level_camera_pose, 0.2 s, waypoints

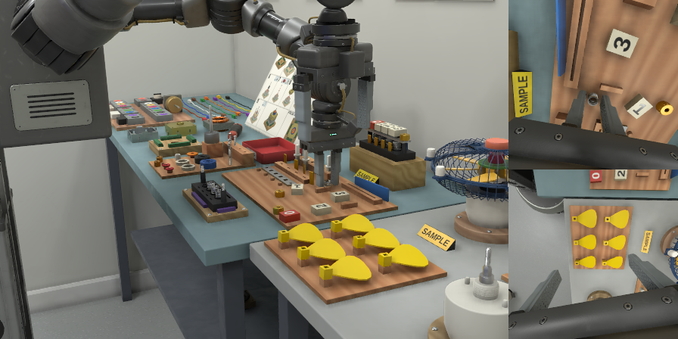R 116 201 901, 0 100 0, 81 0 58, 110. L 146 400 1260, 0 100 0, -93 0 -36, 25. Base. Camera 1274, -1 28 96, 100 3 0
R529550475500600500581500558110 L536600565500600500407500464025 B500500500

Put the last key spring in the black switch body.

L537600565500600500407500464000
